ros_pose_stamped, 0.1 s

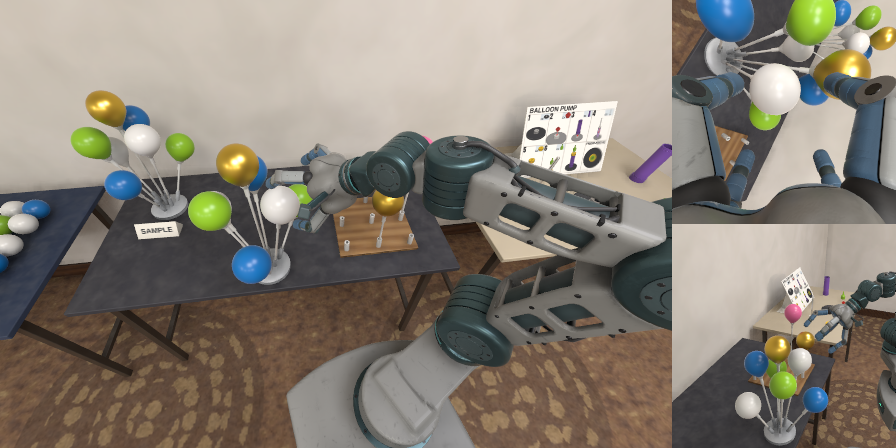R 448 51 1172, 67 40 -63, 74 -38 55, 119, tips 0 -69 157, 69 0 157, 0 69 158, -69 0 157. Base. Camera 13 136 1565, 62 -23 -75, -34 -94 0
pose: {position: {x: 0.4478, y: 0.0513, z: 1.1724}, orientation: {x: 0.712, y: 0.554, z: 0.428, w: 0.054}}
gripper: {position: 0.1194}
thumb: {thumb_x: 0.0000, thumb_y: -0.0695, thumb_z: 0.1569}
index: {index_x: 0.0693, index_y: 0.0000, index_z: 0.1574}
middle: {middle_x: 0.0000, middle_y: 0.0690, middle_z: 0.1576}
ring: {ring_x: -0.0691, ring_y: 0.0000, ring_z: 0.1574}
base: {forward: 0.0000, left: 0.0000, turn_left: 0.000}

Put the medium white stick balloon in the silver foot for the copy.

pose: {position: {x: 0.4290, y: 0.0394, z: 1.2054}, orientation: {x: 0.722, y: 0.540, z: 0.427, w: 0.063}}
gripper: {position: 0.1199}
thumb: {thumb_x: 0.0000, thumb_y: -0.0697, thumb_z: 0.1569}
index: {index_x: 0.0697, index_y: 0.0000, index_z: 0.1574}
middle: {middle_x: 0.0000, middle_y: 0.0693, middle_z: 0.1576}
ring: {ring_x: -0.0694, ring_y: 0.0000, ring_z: 0.1574}
